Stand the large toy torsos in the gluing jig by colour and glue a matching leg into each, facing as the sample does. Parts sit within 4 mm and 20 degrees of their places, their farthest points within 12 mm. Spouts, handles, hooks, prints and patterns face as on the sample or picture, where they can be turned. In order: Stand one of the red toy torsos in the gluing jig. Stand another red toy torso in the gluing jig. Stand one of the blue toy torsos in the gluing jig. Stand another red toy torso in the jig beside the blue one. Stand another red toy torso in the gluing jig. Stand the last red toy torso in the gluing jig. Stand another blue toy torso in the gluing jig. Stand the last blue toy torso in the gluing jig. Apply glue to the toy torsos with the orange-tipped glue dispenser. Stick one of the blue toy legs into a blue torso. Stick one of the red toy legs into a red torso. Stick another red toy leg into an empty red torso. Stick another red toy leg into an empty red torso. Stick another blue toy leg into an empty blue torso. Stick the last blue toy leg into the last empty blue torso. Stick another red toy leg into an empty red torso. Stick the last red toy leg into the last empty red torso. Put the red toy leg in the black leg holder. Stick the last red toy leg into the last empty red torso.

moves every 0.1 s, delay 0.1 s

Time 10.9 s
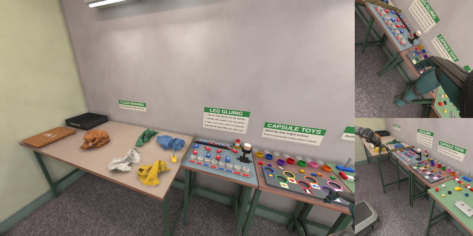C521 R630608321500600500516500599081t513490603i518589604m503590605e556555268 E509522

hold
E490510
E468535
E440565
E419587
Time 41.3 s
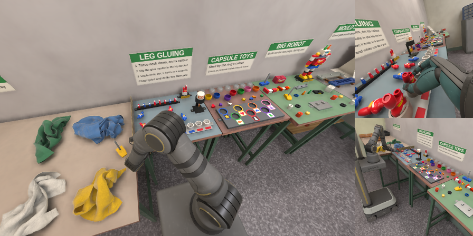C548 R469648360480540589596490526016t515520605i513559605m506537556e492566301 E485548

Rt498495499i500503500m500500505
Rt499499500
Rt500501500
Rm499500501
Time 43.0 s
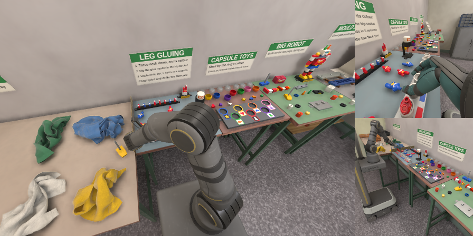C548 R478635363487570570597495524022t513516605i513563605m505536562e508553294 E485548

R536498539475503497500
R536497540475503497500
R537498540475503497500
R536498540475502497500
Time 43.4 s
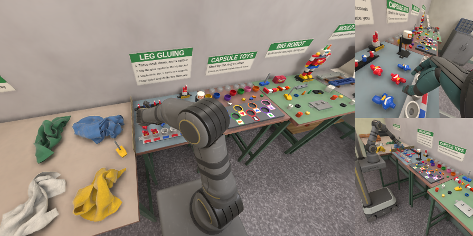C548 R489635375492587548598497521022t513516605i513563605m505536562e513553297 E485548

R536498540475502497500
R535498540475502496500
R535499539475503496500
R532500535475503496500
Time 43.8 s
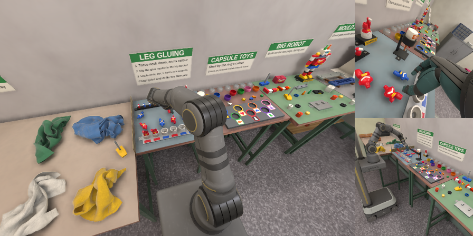C548 R500634387497597523598499518022t513516605i513563605m505536562e516557307 E485548

R527502530475503497500
R520508523475503497500
R512517516475503497500
R507523509477502497500
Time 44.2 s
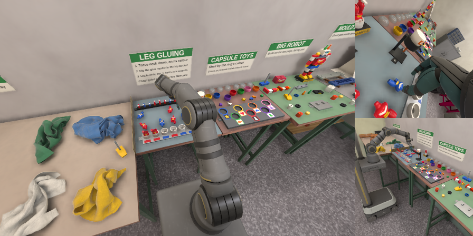C548 R509637394501600494599500515022t513516605i513563605m505536562e516571319 E485548

R503523505481502498500
R501518502487502498500
R500510501492501499500
hold
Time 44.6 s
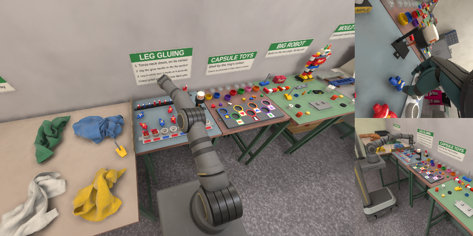C548 R510644394503596474599500512022t513516605i513563605m505536562e512590328 E485548

hold
hold
hold
R501511499501500500500
R502521497
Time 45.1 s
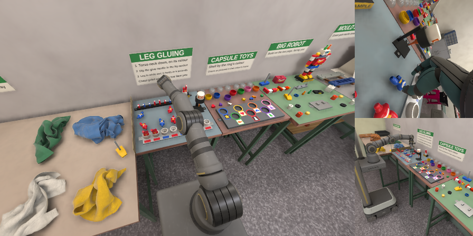C548 R510644395503596472599500512022t513516605i513563605m505536562e511594329 E485548

R502527496
R502527496
R501522497
R501516497
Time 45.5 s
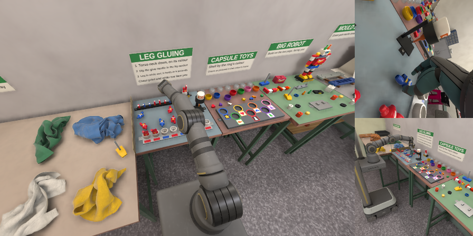C548 R510653393504596472599500512022t513516605i513563605m505536562e512593329 E485548

R501509498
hold
hold
R500500500
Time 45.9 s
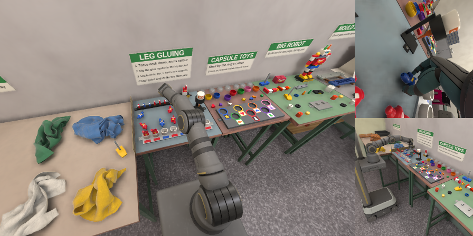C548 R510656393503596472599500512022t513516605i513563605m505536562e513593329 E485548

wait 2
Rt500506500i500495500
hold
Rt500506500i500495500
Rt500505500i500494500
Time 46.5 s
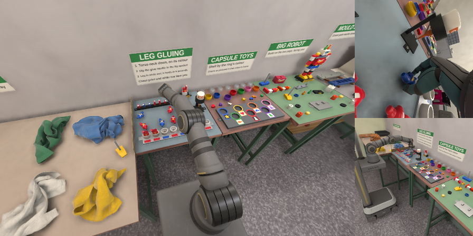C548 R510656393503596472599500512016t513519605i513560605m505536562e513593329 E485548

Rt500505500i500495500
Rt499505500i500494500
Rt500505498i501494498m500500499
Rt501511496i502488496m500500498
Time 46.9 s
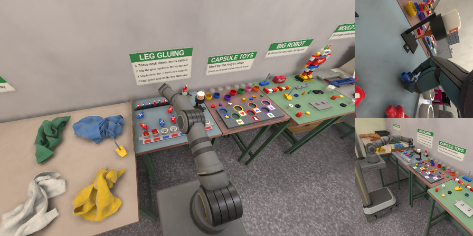C548 R510656393503596472599500512011t513523605i513556606m505536562e513593329 E485548

Rt502517494i503484494m500500497
hold
R501496500m500500497
R501489500
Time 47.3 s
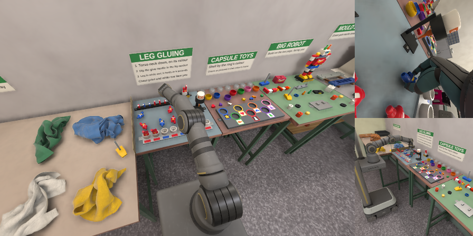C548 R510656393503596472599500512009t513524604i514554605m505536560e513593329 E485548

R501479500503500500500m500500497
R501467499507500501500
R500460498513500502500
R499458496518499504500m500500498
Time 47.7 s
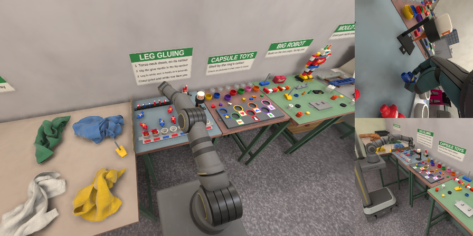C548 R510651393503597475599500512009t513524604i514554605m505537557e513589328 E485548

R498464494522499504500
R496474491523499505500e508448464
R494484488524499505500t502516495m500501498
R491492485524499505500
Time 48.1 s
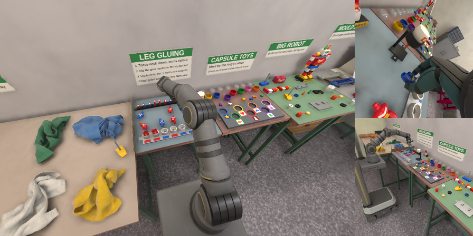C548 R510639392499600497599501513009t513524604i514554605m505537555e517572319 E485548

R488497481524498505500
R485500478523498505500
R482501475523498505500
R479501473523499505500
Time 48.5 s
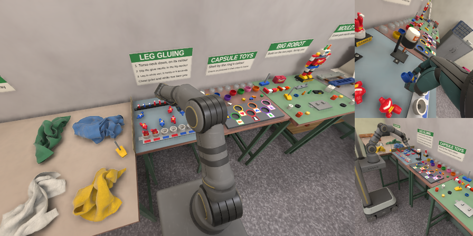C548 R506637388494597524599502516009t513524604i514554605m505538553e518560307 E485548

R477501470524499505500
R475502468524499505500
R473502467524498505500
R473502467524498505500
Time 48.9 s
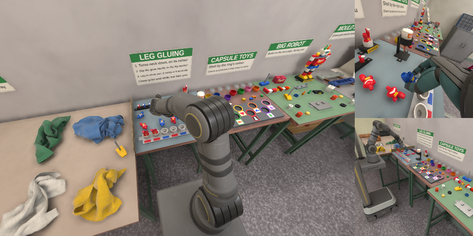C548 R498637379489587549598503518009t513524604i514554605m505538553e517554297 E485548

R474502469524499505500
R477502471524499505500
R479502475524499505500t503516495i501485495m500500499
R481502478524499505500
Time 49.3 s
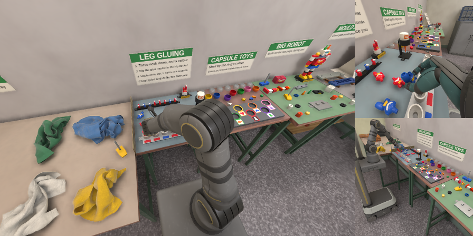C548 R490636372484570569598502521009t513524604i514554605m505538553e514551294 E485548

R484503481524498505500
R487503484524498505500
R490504488524498505500
R493506491524498506500
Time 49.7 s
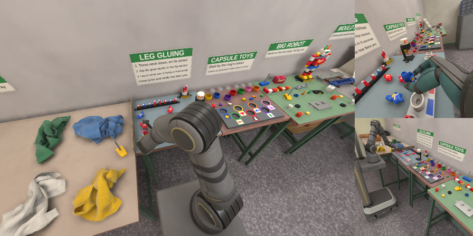C548 R484636366479548585597501523009t514524604i513554605m505537552e508553294 E485548

R495509494523499505500
R497512496519499504500
R499511498514499503500
R500507499
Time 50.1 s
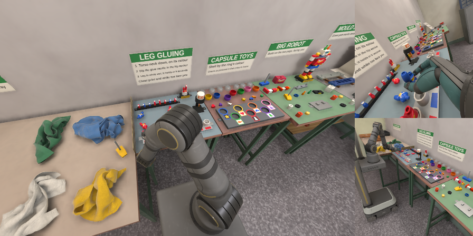C548 R482638363476525594597500525009t515524604i513554605m505537552e500559299 E485548

hold
R501501500
hold
hold
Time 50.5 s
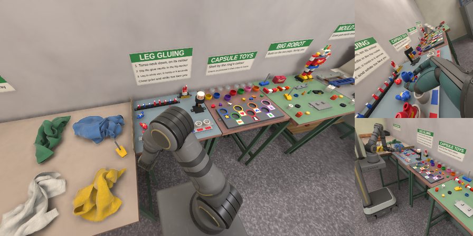C548 R481640363475518595597500526009t515524604i513554605m505537552e496563301 E485548

R502504501501499496500t500514496i502487496
R502508502502498492500t500511497i502490497
R502514502502498491500t499509498i501492498
R501516502502498492500t500507498i501493498
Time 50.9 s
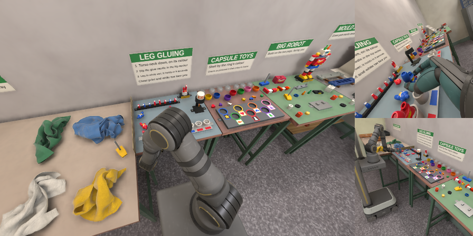C548 R482641363475518595596495527009t514524604i513554605m505537552e495564302 E485548

R501516501502499492500t500506499i501494499m500500501
R502514501502499493500t500505499
R502512500i501495499m500500502
R502509500500500499500t500505499
